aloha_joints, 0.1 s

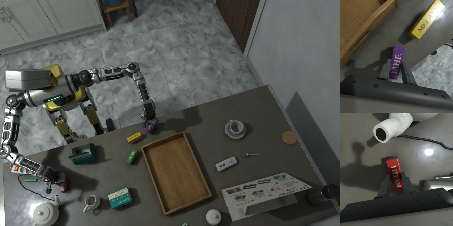R joints 75 28 -81 75 73 -87 62, 543 -153 55, 8 -2 -100, -26 -97 0, 28. L joints 72 85 -80 89 93 -79 -53, 392 501 82, 5 -7 -100, -84 -55 0, 28. Torso joints 336. Base. Camera 1165 413 1784, -42 13 -90, 37 93 -4
[1.261, 1.479, -1.395, 1.551, 1.617, -1.382, -0.929, 0.26, 1.312, 0.488, -1.407, 1.318, 1.267, -1.512, 1.082, 0.26, 0.336, 0.000, 0.000, 0.000]

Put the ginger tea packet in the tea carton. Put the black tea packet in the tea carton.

[1.338, 1.486, -1.309, 1.568, 1.647, -1.545, -0.822, 0.20, 1.312, 0.488, -1.406, 1.318, 1.267, -1.512, 1.081, 0.21, 0.336, 0.000, 0.000, 0.000]
